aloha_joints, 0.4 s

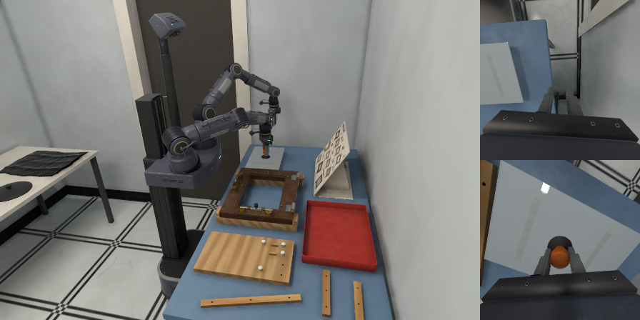R joints -42 96 35 39 -53 72 43, 401 307 63, 0 0 -100, -49 87 0, 32. L joints 55 39 15 71 -28 59 -41, 413 599 150, 0 0 -100, 16 99 0, 24. Torso joints 594. Base. Camera 695 -1442 907, -23 86 -45, 97 23 -5
[0.955, 0.674, 0.266, 1.243, -0.484, 1.035, -0.720, 0.22, -0.732, 1.684, 0.607, 0.688, -0.925, 1.252, 0.750, 0.29, 0.594, 0.000, 0.000, 0.000]

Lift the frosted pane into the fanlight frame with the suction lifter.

[0.955, 0.673, 0.266, 1.246, -0.484, 1.034, -0.720, 0.22, -0.733, 1.651, 0.609, 0.709, -0.916, 1.266, 0.756, 0.18, 0.594, 0.000, 0.000, 0.000]
